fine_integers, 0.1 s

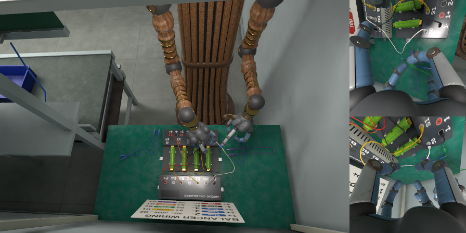R 587 -27 230, 27 33 -90, -22 94 27, 60, tips 0 -40 179, 40 0 179, 0 40 179, -39 0 178. L 537 143 206, 40 -31 -86, -71 -70 -8, 5, tips 0 12 162, 116 0 177, 1 -13 162, -116 0 177. Base. Camera 934 -63 1466, -39 -11 -92, -4 99 -10
58681,-2674,23040,-2578,27833,4466,6039,0,-4000,17862,3984,5,17859,-11,3999,17906,-3932,0,17846,53680,14322,20574,26766,-11480,7623,452,0,1152,16202,11557,-26,17714,80,-1260,16165,-11618,14,17689,0,0,0

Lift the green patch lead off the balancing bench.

55611,-2040,22653,-876,27453,4984,6047,0,-4008,17861,3912,5,17857,-12,3936,17900,-3918,-1,17842,55745,14680,22844,26620,-9526,8628,0,0,2,15306,11619,-25,17648,-32,543,14721,-11677,13,17619,4,-1,4
